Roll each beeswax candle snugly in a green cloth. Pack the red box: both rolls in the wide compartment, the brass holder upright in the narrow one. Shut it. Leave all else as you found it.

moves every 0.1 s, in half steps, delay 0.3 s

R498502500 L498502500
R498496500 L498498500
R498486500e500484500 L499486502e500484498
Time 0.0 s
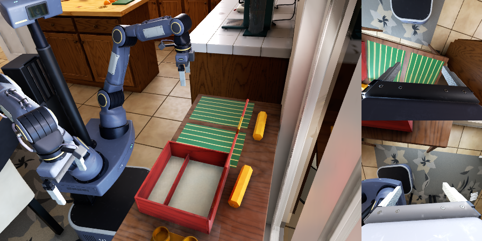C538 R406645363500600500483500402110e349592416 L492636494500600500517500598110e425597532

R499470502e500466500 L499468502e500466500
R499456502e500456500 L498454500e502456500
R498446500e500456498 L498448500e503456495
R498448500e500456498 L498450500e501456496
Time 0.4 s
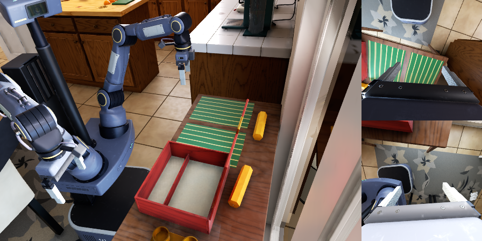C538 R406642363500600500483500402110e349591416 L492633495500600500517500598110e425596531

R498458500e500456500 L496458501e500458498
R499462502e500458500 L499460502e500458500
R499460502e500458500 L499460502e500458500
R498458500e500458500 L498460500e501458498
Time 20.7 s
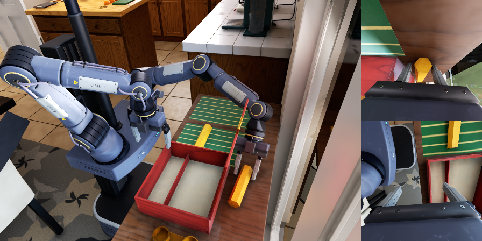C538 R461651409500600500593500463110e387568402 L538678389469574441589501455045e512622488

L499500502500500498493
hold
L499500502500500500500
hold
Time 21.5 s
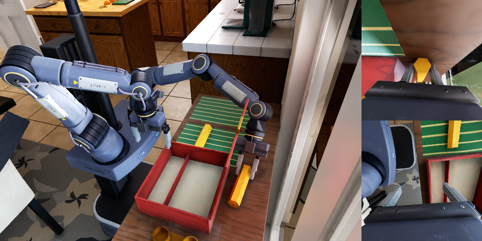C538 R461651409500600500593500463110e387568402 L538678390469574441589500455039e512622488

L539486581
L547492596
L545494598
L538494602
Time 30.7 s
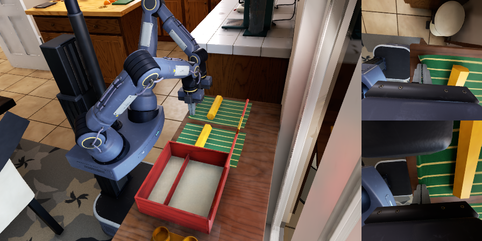C538 R496681488500600500593500462001e460588428 L508681517501600500593499463001e460572552

hold
hold
hold
hold
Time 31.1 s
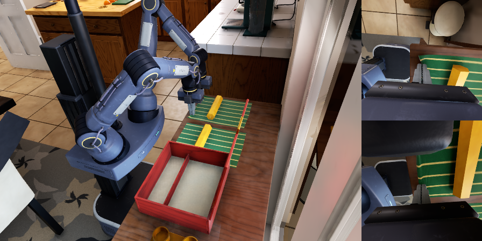C538 R496681488500600500593500462001e460588428 L508681517501600500593500463001e460572552

hold
R501484498 L500484498
R507460494500498502500 L505460497499500502500
R516438490 L516442492
R528436487 L526438487500498500500
R539442484 L537444484
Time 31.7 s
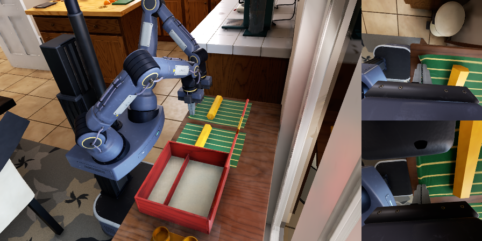C538 R496680488500600500593500462001e460588428 L508680517500600500593500463002e460571552

R549452480 L547452480
R560466475 L556466476
R565482471 L564480474
R565502471 L563500472
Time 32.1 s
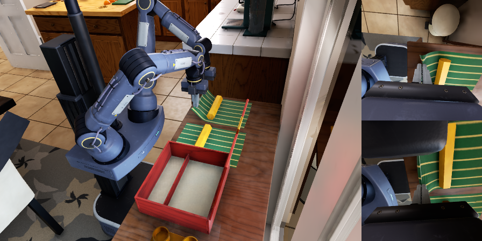C538 R502666486499600501593501463001e458586425 L513667515500600500593500463002e456570550

R563520472 L561516472
R550534477 L550530477
R535540485 L537538484
R518542491 L520540491
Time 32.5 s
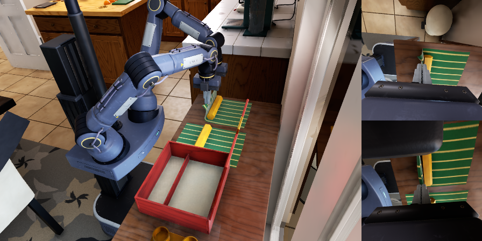C538 R518662480499600500593501463001e464592426 L528662509499600500593501463002e473577553

R509540494500500498512 L511538495500500498511
R501526496 L503524497
R500510498
hold
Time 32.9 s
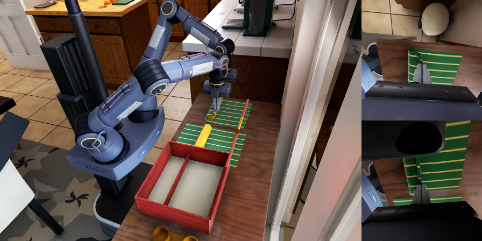C538 R525670477499600500593501463001e467597426 L536670506499600500593501463002e482582553

hold
hold
hold
hold
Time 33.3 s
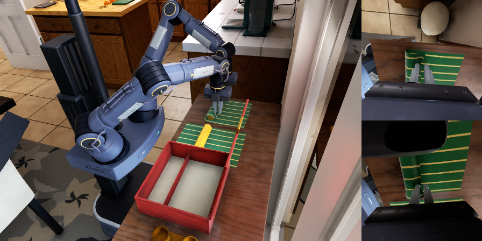C538 R525673476500600500593500463012e468597426 L536672506500600500593500463013e482582553

R498476499 L498476499
R493454496500500500513 L493454496500500500513e482490500
R469452477 L469452475
R445470454 L445470454
R424488435e447452427 L424490435
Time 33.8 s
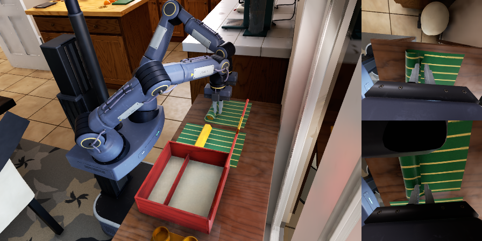C538 R525669476500600500593500463012e466595426 L536669506500600500593500464013e480581553

R415506431 L417508430
R411516425 L411516425
R412516427 L412516427
R412516427 L414516429500502500500
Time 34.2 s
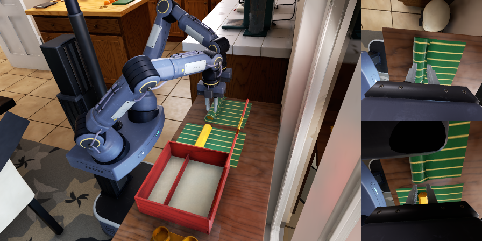C538 R513664466500600500593500463025e456586413 L524664495500600500593500463026e476577550

R412516427 L412516427
R414516427 L412518427
R414516429 L415518431
R425524438 L427524438e538512453
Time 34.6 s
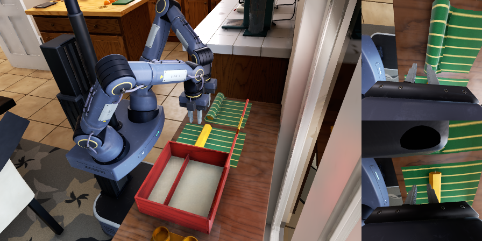C538 R497667453500600500593500463025e444580403 L508666482500600500593500463026e477576546

R438532451 L440532449
R467540473 L466542471
R485544489 L485546489
R498530500 L498530500
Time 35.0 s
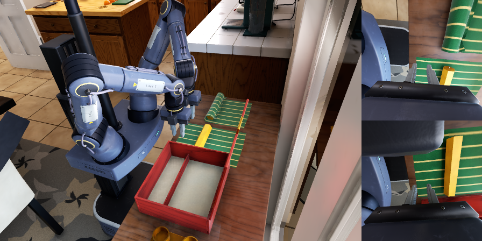C538 R478671437500600500593500463025e424574395 L489671465500600500593500463026e486578534

hold
R498502500 L499502502500500500500
hold
hold
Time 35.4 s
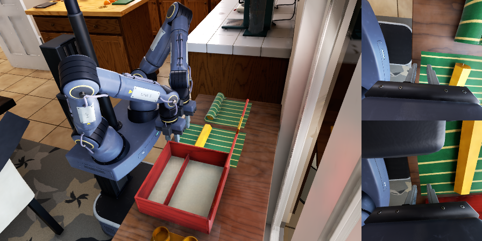C538 R475678434499600500593501463025e427574394 L486678463500600500593500463026e489580530

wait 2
L500502502
hold
L500502500
hold
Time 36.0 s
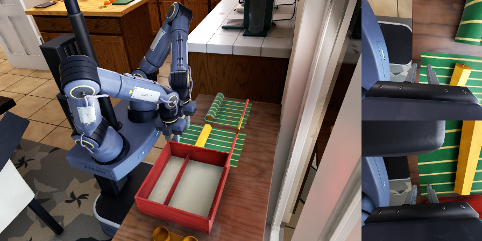C538 R475678434499600500593501463025e426574394 L487678463500600500593500463026e489580530

hold
R499506502500500498500 L498506500
R499512504 L499512502
R499514504 L500514502
R499512502 L500510500
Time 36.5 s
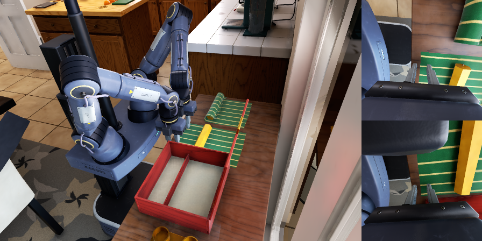C538 R475678434499600500593501463025e426574394 L487678463500600500593500463026e489580530

R498508500 L498508500
R498506500 L498506500
R500506500 L498506500
R500508502 L498508500
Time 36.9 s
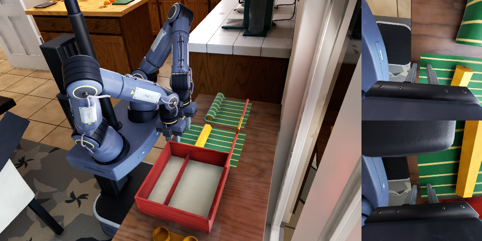C538 R475680435500600500593500463025e428575394 L487680463500600500593500463026e490581529

R498508500500500500494 L498508500500500500494
R498506500 L498506500
hold
hold
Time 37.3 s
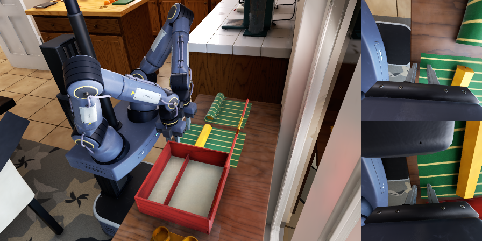C538 R475681435500600500593499463025e429575394 L487681463500600500593500463026e491581529

L498506500500500502494
R496506501500500500494
L497506503500500500495
R496506501500500502495
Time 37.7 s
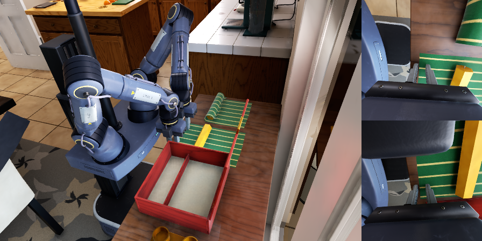C538 R476681435501600500593499463019e428575394 L487681463500600500593500463014e491581529

L497506503500500502497
R498506500500500500497
L496506501502500500497
R496506499500500500497 L496506501502500500500
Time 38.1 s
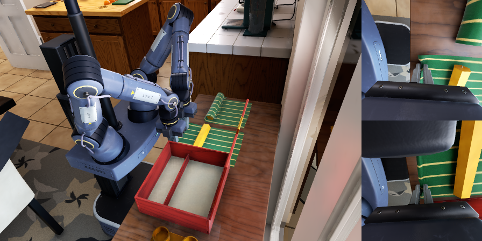C538 R476681435501600500593499463008e429575394 L487681463501600499593499463002e490581529

hold
L499508502500500502504
hold
R498506500
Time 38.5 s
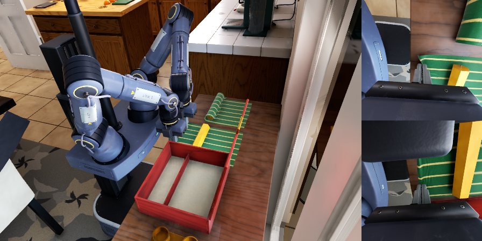C538 R476681435501600500593499463001e428575394 L487681463500600500593500462001e491581529

hold
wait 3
R501484498499500502500 L502486501500498500500
R507460496 L508462498
R517440494500500502500 L515444494
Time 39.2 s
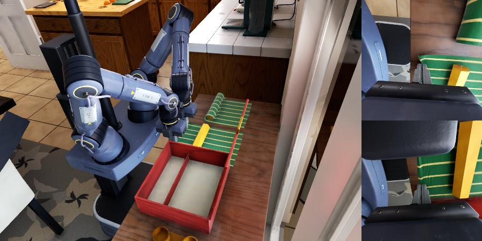C538 R476681435501600500593499463001e428575394 L487681463500600500593500462002e491581529

R526436489 L524440490
R539442484 L537444484
R549452480 L547450482
R558466477 L556464478
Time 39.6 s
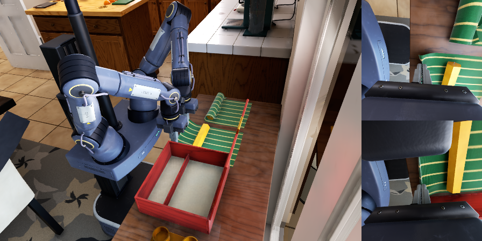C538 R478673434500600500593500463001e425574394 L489674462500600500593500463002e487579532

R564482474 L562480476
R567504473 L565500473501500498500
R565518473 L564516474
R550532479 L550532479
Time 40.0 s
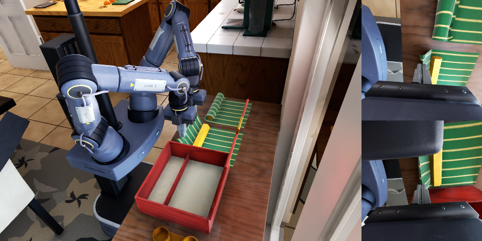C538 R489662429499600500593501463001e428575393 L500662458499600500593501463002e489580531

R533540485 L534538487e531528484
R519542493 L521540493
R511538495500500498512 L513536495500500500511
R503524497 L504522499
